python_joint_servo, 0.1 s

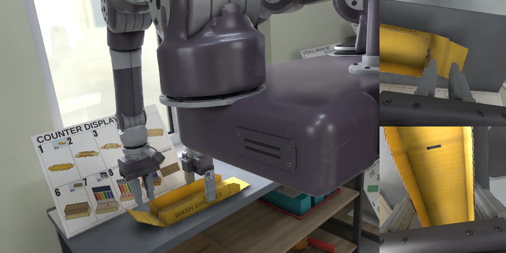R joints -17 80 19 63 0 18 -71, 475 -66 35, 1 0 -100, -100 4 -1, 94. L joints -10 66 26 70 0 18 7, 476 118 89, 0 0 -100, 4 100 0, 24. Torso joints 846. Base. Camera -239 431 502, 79 -54 -29, -59 -80 -11
right.servo_j([-0.292, 1.389, 0.331, 1.093, -0.003, 0.316, -1.237])
right.gripper.move(0.094)
left.servo_j([-0.168, 1.145, 0.457, 1.223, 0.006, 0.313, 0.123])
left.gripper.move(0.024)
torso.move(0.846)
base.move(0.000, 0.000, 0.000)

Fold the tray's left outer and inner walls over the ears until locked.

left.servo_j([-0.060, 1.155, 0.454, 1.211, 0.005, 0.320, 0.024])
left.gripper.move(0.014)
